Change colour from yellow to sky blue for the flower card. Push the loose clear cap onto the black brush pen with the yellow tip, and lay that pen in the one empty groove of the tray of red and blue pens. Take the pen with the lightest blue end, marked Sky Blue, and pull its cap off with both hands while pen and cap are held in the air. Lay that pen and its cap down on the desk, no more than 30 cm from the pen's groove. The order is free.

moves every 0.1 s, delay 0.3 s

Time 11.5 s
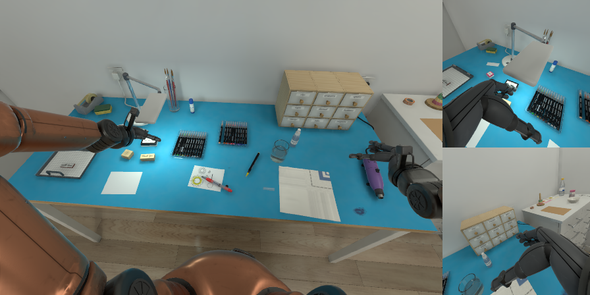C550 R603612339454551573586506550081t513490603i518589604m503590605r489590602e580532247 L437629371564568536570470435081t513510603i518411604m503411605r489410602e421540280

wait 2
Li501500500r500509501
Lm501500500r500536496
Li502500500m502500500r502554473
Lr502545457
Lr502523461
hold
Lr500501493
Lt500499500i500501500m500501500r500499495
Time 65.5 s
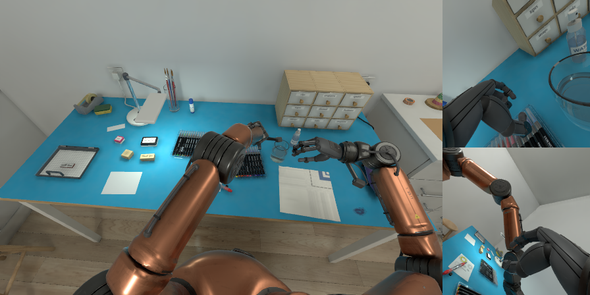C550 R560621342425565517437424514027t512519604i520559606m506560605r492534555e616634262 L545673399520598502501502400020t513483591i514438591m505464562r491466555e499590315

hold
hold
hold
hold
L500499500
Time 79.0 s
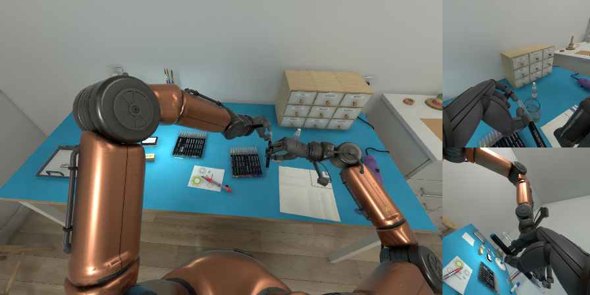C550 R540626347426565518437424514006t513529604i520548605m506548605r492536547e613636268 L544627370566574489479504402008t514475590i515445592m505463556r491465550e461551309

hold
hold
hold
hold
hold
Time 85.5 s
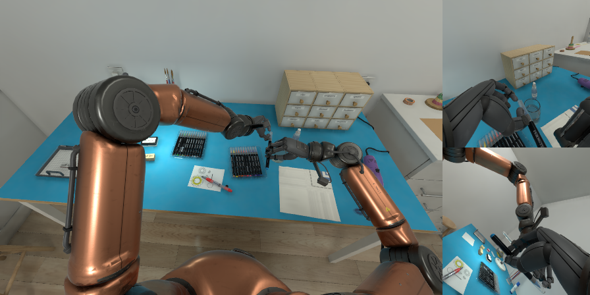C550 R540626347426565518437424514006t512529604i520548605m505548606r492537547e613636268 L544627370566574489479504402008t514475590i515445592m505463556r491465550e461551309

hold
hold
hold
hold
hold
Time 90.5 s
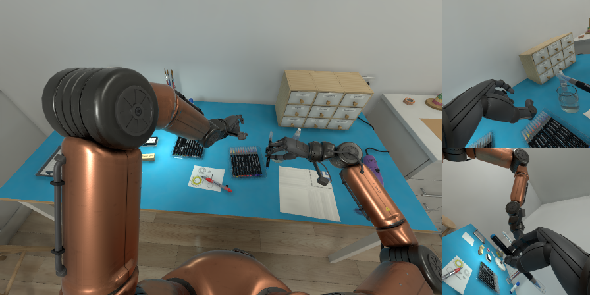C550 R540626347426565518437424514006t513528604i520547605m505547605r492537547e613636268 L519630375550586513483524404024t543467593i514409597m503452594r491465576e464542299

Lt493497500i497512511m500509506
Lt495513509i492538523m500547516r501525514
Lt487526512i492563522m501577495r504565506
Lt478537506i497565510m502574468r506578475
Lt474535497i500542501m501544460r505558460
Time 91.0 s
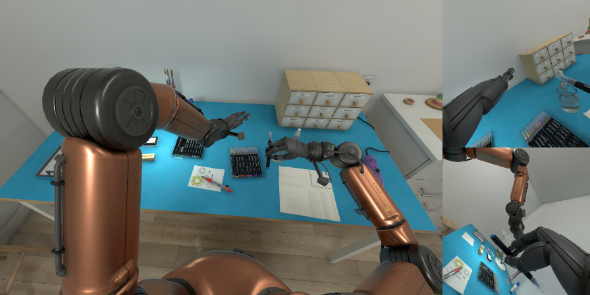C550 R540626347426565518437424514006t512529604i520547605m505548605r492537547e613636268 L519630375550586513483524404022t552415562i521383586m503378593r486384587e465542299

Lt481525495r503522462
hold
Li500503499m500501495r500500493
L500501500501500500500t497503498i500504499
L500505499503500502500i500504499
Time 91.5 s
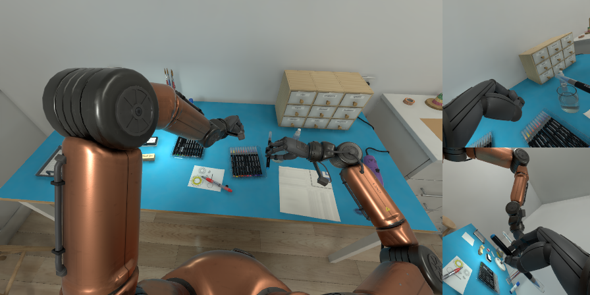C550 R540626347426565518437424514006t512529604i520547605m505548605r492537547e613636268 L519630375550586513483524404000t524456570i514455606m505463567r492466562e465542299

L499511499506499505500
L499519498510497508500
L498526498514495511500e554512496
L497531498518495514500e563522496
L498533498519495515500e563531496
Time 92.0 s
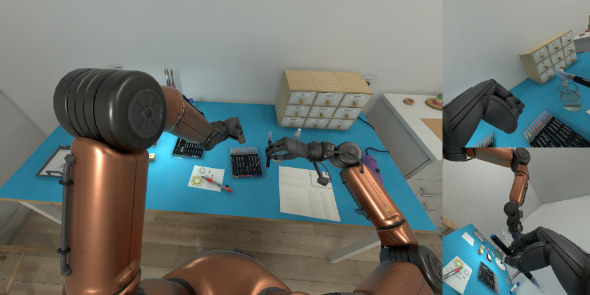C550 R540626347426565518437424514006t512529604i520547605m505548605r492537547e613636268 L519632375547587517483528406000t518462567i514459605m505464562r492466556e469542299

L500534497517495513500
L504535495514495511500
L511535492510496508500
L518535490506498505500
L520534489503499502500
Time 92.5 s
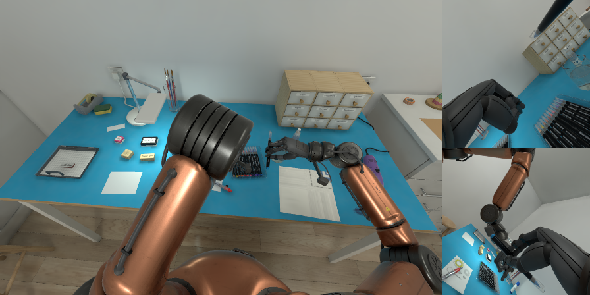C550 R540626347426565518437424514006t512529604i520547605m505548605r492537547e613636268 L517649374524585547481551416000t518463567i514460605m505464562r492466555e499555297

L520531491
L516527494
L511522496
L507515498e507515499
L504508500e505508498
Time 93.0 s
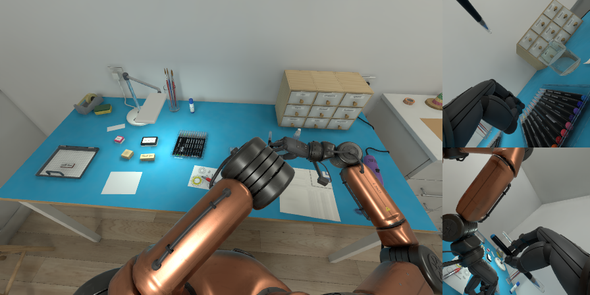C550 R540626347426565518437424514006t512529604i520547605m505548605r492537547e613636268 L525667370514581557479559422000t518463567i514460605m505464562r492466555e516575295

L502503500
hold
hold
hold
L500501500
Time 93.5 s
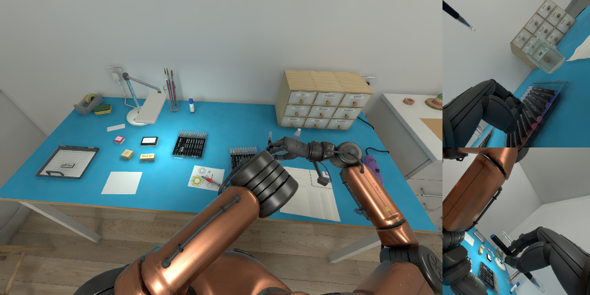C550 R540626347426565519437424514006t512529604i520547605m505548605r492537547e613636268 L529675369514581557479559422000t518463567i514460605m505464562r492466555e519582295

L500502500
L500504500
L500505500
L500505500
L500505500
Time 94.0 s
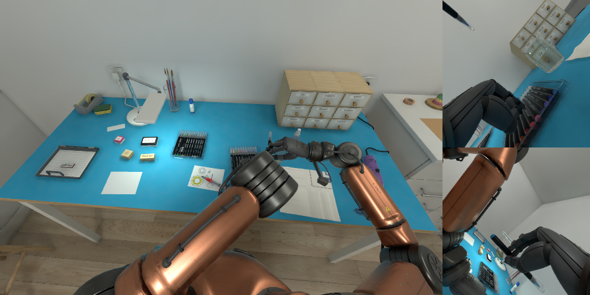C550 R540626347426565518437424514006t512529604i520547605m505548605r492537547e613636268 L529676369514581557479558421000t518463567i514460605m505464562r492466555e519583295

L500505500
L499505500
L500499500
hold
hold
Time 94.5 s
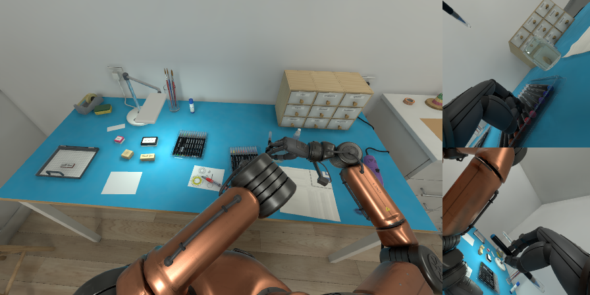C550 R540626347426565519437424514006t512529604i520547605m505548605r492537547e613636268 L529678369515581557480559422000t518463567i514459605m505464562r492466555e519585296

L499500499
hold
L500500500
L500500500
L500501500
